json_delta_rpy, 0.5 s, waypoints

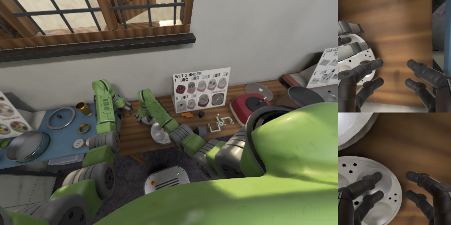R 530 31 35, -3 22 -98, -13 97 22, 38, tips 19 -28 147, 18 27 147, -18 27 147, -18 -28 147. L 602 131 92, -7 -22 -97, 28 93 -23, 38, tips 19 28 147, 18 -27 147, -18 -27 147, -18 27 146. Base. Camera 100 -20 777, 50 -17 -85, -31 -95 0

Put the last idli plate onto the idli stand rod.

{"right": {"position": {"x": 26.6, "y": -131.0, "z": 20.9}, "rotation": {"roll": 0.3, "pitch": 0.0, "yaw": -24.8}, "grip": 0.30, "thumb": {"thumb_x": 0.3, "thumb_y": 0.9, "thumb_z": -0.7}, "index": {"index_x": 0.0, "index_y": -0.7, "index_z": -0.1}, "middle": {"middle_x": 0.0, "middle_y": -0.6, "middle_z": -0.4}, "ring": {"ring_x": 0.0, "ring_y": 0.4, "ring_z": -0.3}}, "left": {"position": {"x": -0.9, "y": -85.2, "z": -35.4}, "rotation": {"roll": 0.1, "pitch": -0.1, "yaw": -0.1}, "thumb": {"thumb_x": 0.0, "thumb_y": -0.5, "thumb_z": 0.0}, "index": {"index_x": 0.0, "index_y": -0.3, "index_z": 0.1}, "middle": {"middle_x": 0.0, "middle_y": 0.1, "middle_z": 0.1}, "ring": {"ring_x": 0.0, "ring_y": 0.0, "ring_z": -0.1}}, "base": {"forward": 0.1, "left": 0.1, "turn_left": 0.0}}
